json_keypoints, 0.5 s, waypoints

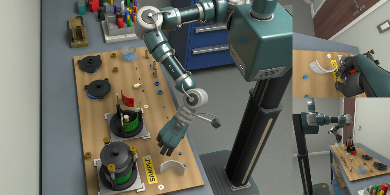R 401 187 109, 17 -17 -97, 72 70 0, 11, tips 15 34 124, 24 60 125, 6 60 125, -10 40 66, -21 39 60. Base. Camera 627 813 1088, -15 -67 -73, -97 22 0
{"arm": {"points": [381.1, 207.5, 225.0, 390.1, 176.0, 108.6, 412.7, 197.8, 108.6], "thumb": [14.8, 33.8, 124.0], "index": [23.8, 60.3, 125.4], "middle": [6.2, 60.2, 124.9], "ring": [-9.6, 40.2, 65.9], "little": [-21.5, 38.8, 59.9]}, "base": [0.0, 0.0, 0.000]}

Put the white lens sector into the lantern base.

{"arm": {"points": [362.0, 233.1, 215.8, 376.9, 206.7, 98.7, 391.9, 234.4, 98.6], "thumb": [14.8, 33.3, 124.0], "index": [23.7, 59.6, 125.3], "middle": [6.1, 60.3, 124.9], "ring": [-9.6, 40.3, 65.9], "little": [-21.3, 38.8, 60.0]}}
